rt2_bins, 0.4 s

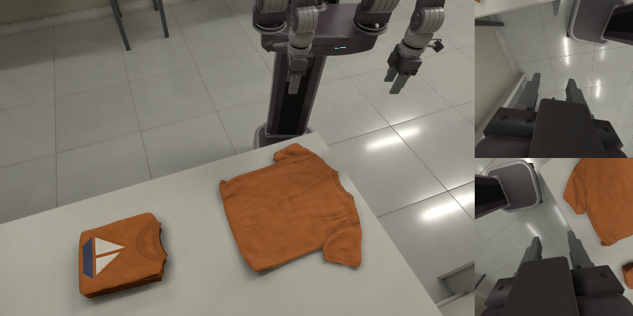R 353 -127 1065, 1 1 -100, 100 -1 1, 49. L 351 204 1065, 0 0 -100, -100 -1 0, 50. Base. Camera 1129 -303 1732, -58 0 -82, -1 100 0

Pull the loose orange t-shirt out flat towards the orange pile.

0 128 128 128 128 128 128 121 128 128 128 128 128 128 121 133 73 164
